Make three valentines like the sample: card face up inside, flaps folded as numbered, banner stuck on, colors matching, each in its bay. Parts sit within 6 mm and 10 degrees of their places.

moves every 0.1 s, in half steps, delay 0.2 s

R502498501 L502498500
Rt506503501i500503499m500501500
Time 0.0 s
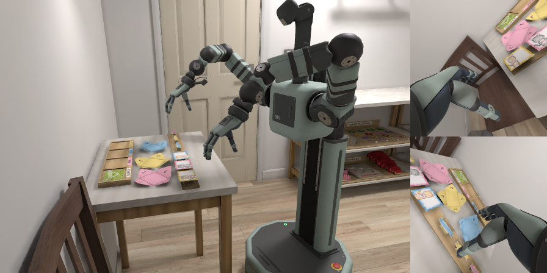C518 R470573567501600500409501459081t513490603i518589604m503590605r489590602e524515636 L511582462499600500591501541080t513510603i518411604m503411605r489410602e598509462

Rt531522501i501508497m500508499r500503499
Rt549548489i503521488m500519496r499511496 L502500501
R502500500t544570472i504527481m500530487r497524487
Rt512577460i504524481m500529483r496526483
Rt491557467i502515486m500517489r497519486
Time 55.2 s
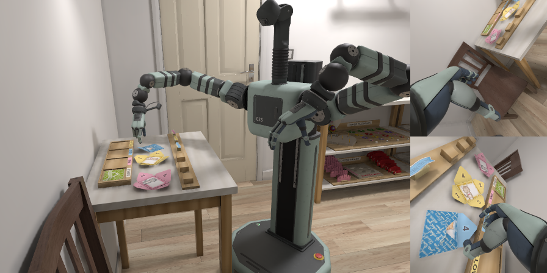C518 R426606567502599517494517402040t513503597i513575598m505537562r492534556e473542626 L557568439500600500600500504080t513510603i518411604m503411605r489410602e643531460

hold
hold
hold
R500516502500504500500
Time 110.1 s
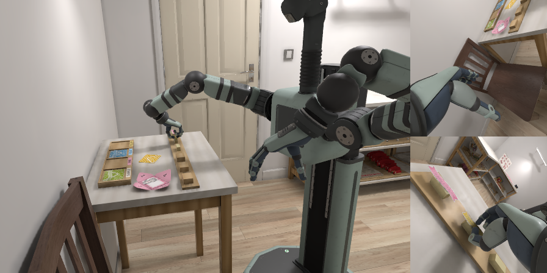C518 R463612586508600502593492535002t514528590i515549592m505537560r492534553e491539547 L538568391500600500598500478080t513510603i518411604m503411605r489410602e626531389

hold
R502498501
hold
R502494501
R502492501
R502486500
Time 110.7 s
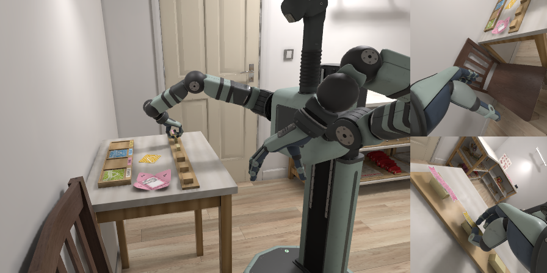C518 R463612586508600502593492535002t515528591i516548592m505537558r492534552e491539547 L538568391500600500598500478080t513510603i518411604m503411605r489410602e626531389

R502478500
R501476494500492502500
R494480485500478502500
R490486474500462500500
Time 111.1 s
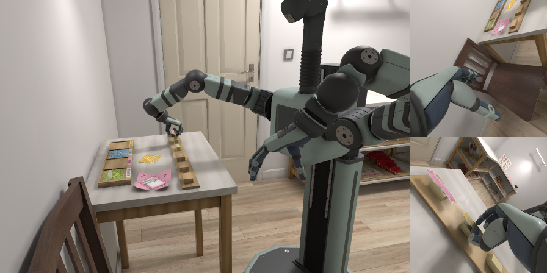C518 R463609586508600502593492535002t515528591i516548592m505537558r492534552e491538546 L538568391500600500598500478080t513510603i518411604m503411605r489410602e626531389

R487492468500448500500
R485494462500438500500
R483494461500434502500
R483494461500432502500
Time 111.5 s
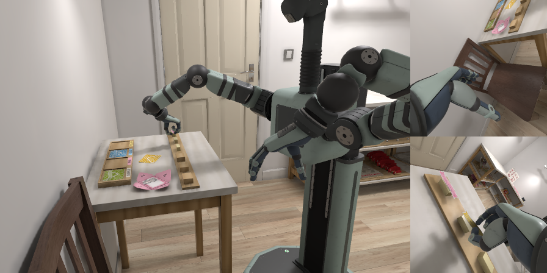C518 R461607582507600504582492556002t515528591i516548592m505537558r492534552e494532541 L538568391500600500598500478080t513510603i518411604m503411605r489410602e626531389

R483496463500432502500
R483498461500430500500
R483498461500430500500
R483496463500432500500
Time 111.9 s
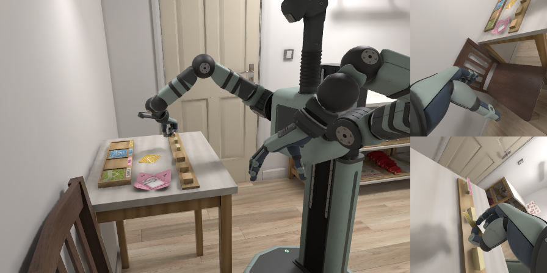C518 R457606573503600506546493588002t515528591i516548592m505537558r492534552e500522537 L538568391500600500598500478080t513510603i518411604m503411605r489410602e626531389

R483496463500432502500
R483498463500432502500
R481498463500432502500
R481498463500432500500
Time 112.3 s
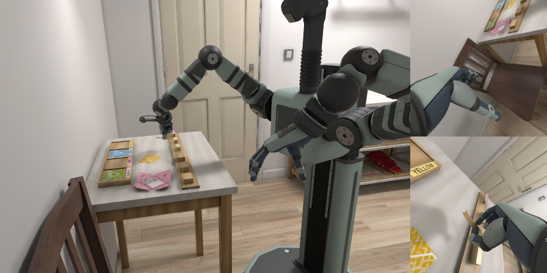C518 R453605565500600507498493600002t515528591i516548592m505537558r492534552e507514534 L538568391500600500598500478080t513510603i518411604m503411605r489410602e626531389

R481498463500432500500
R481498463500432500500
R481500463500430500500
R482502465500430500500
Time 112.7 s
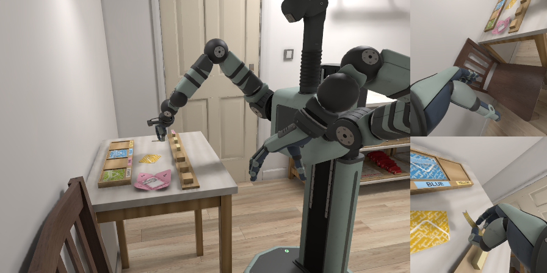C518 R449605558497600506456493589002t515528591i516548592m505537558r492534552e512509534 L538568391500600500598500478080t513510603i518411604m503411605r489410602e626531389

R482504465500432500500
R484510467500434500500
R485514471500438500500
R487516478500446500500
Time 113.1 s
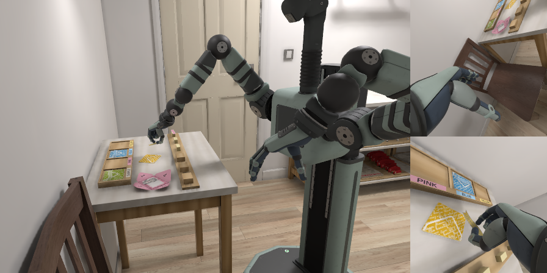C518 R445606549495600504415494552002t515528591i516548592m505537558r492534552e515506540 L538568391500600500598500478080t513510603i518411604m503411605r489410602e626531389

R490516484500456500500
R495520489500468500500
R496526493500480500500
R499524496
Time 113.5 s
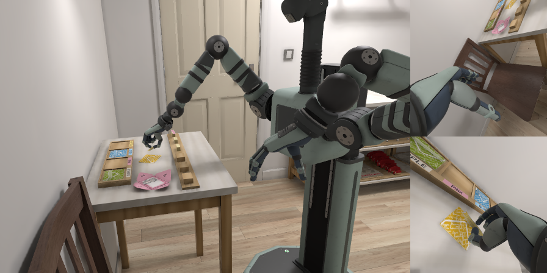C518 R442609543494600501401494515002t515528591i516548592m505537558r492534552e513507547 L538568391500600500598500478080t513510603i518411604m503411605r489410602e626531389

hold
R502502500
hold
hold
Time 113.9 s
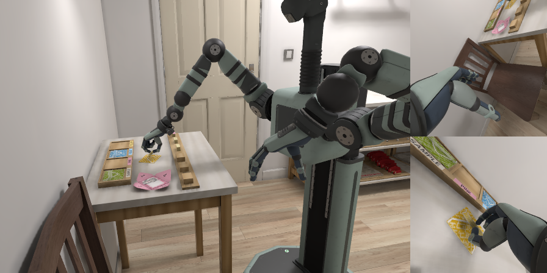C518 R441613542494600501400494506002t515528591i516548592m505537558r492534552e510509549 L538568391500600500598500478080t513510603i518411604m503411605r489410602e626531389

hold
R500500502500498500500
hold
hold
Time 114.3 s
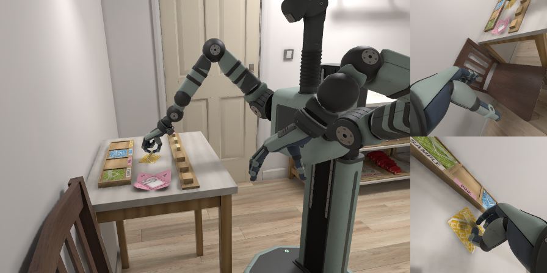C518 R441613542494600501400494507002t515528591i516548592m505537558r492534552e510509549 L538568391500600500598500478080t513510603i518411604m503411605r489410602e626531389

hold
R502514501500498500500
R504530501500496502500
R502534501
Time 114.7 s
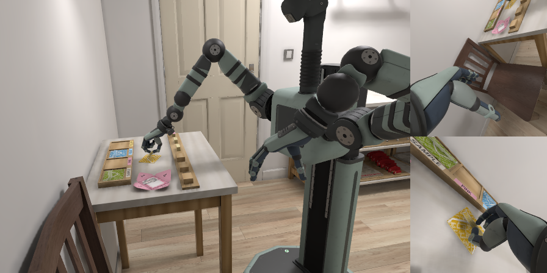C518 R441614542494600501400494506002t515528591i516548592m505537558r492534552e510509549 L538568391500600500598500478080t513510603i518411604m503411605r489410602e626531389

R502526501498498500500
R502512501
hold
R502502501
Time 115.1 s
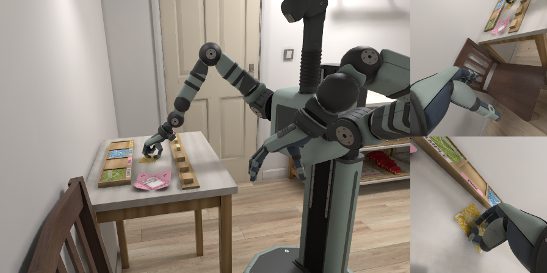C518 R442620542493600500400493503002t514528590i516548592m505537558r492534552e506513549 L538568391500600500598500478080t513510603i518411604m503411605r489410602e626531389

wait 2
Rt500498501i500502500m500500501r500500501
Rt499491501i498511500m500500503r500500502
Rt499486501i498517500m500500504r500500503
R500500502t499486500r500500503
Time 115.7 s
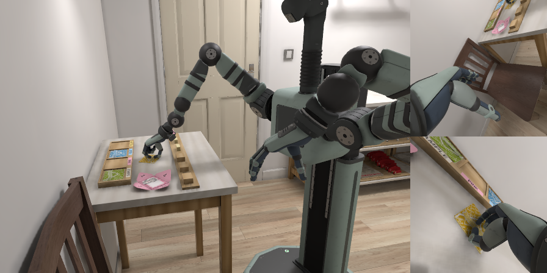C518 R442620542494600500400494503003t514528590i516549592m505537559r492534552e506513550 L538568391500600500598500478080t513510603i518411604m503411605r489410602e626531389

Rt499488500
Rt499491500
hold
Rt501495500
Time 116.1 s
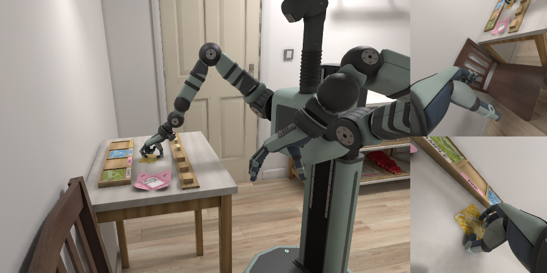C518 R442620541494600500400494503024t513514590i514565592m505537562r492534555e506513550 L538568391500600500598500478080t513510603i518411604m503411605r489410602e626531389

hold
R502500501t502497499
R502498501
R504494501500502498500
R508486500500508492500t502500499
R514480497498516482500t501501500
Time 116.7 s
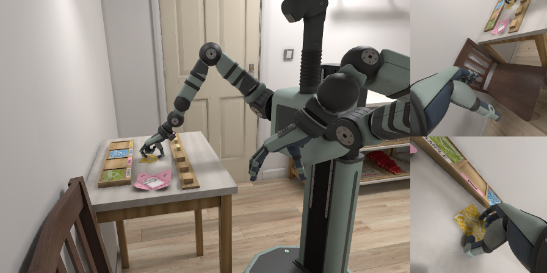C518 R442619542494600500400494504028t514510591i514565592m505537562r492534556e506513550 L538568391500600500598500478080t513510603i518411604m503411605r489410602e626531389

R521480495497520478500t500503500
R526486496497520476500t499502500
R526492496497518478500t498502500
R522496497496516481500
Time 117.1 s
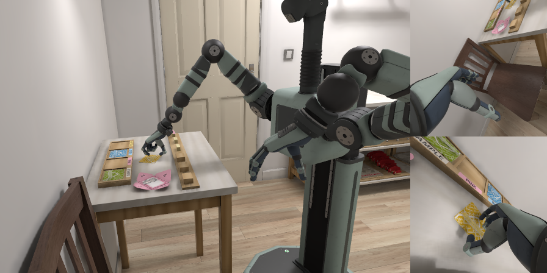C518 R445616541505600499401505513028t515511591i514565592m505537562r492534556e509510548 L538568391500600500598500478080t513510603i518411604m503411605r489410602e626531389

R514498499497510488500
hold
hold
hold
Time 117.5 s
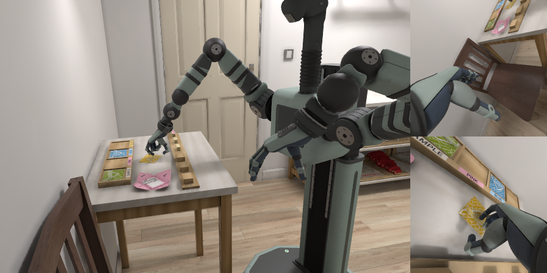C518 R450615540518598496405518524026t513513591i514565592m505537562r492534556e510509547 L538568391500600500598500478080t513510603i518411604m503411605r489410602e626531389

R500510502
R500520502
R500524502
R500518502
R502512501
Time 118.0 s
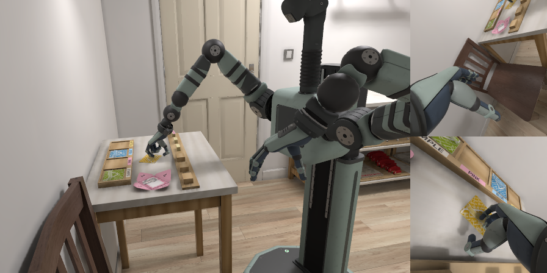C518 R449617540518598496405518524026t513513591i514565592m505537562r492534556e509510546 L538568391500600500598500478080t513510603i518411604m503411605r489410602e626531389

Ri499502501
R504504501i499503502
R504496501
R502486501i499503502
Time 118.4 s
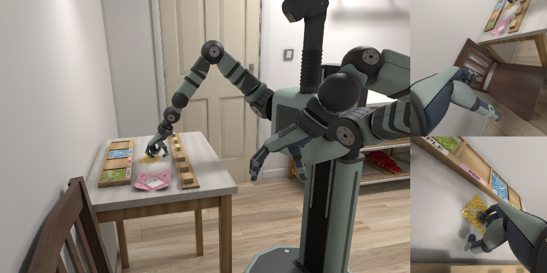C518 R449619540516599496404517524025t513513591i514564590m505537562r492534556e508511546 L538568391500600500598500478080t513510603i518411604m503411605r489410602e626531389

R503480503i499503502
R503484503i500501500
R502492501i500499499
hold
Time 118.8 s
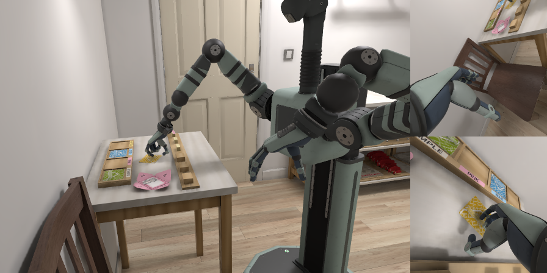C518 R449616540518598496405518524026t513513591i513567592m505537562r492534556e510510547 L538568391500600500598500478080t513510603i518411604m503411605r489410602e626531389

hold
hold
hold
R501474498t499496500i499504500
R502450491500498500500t499493504i499507504
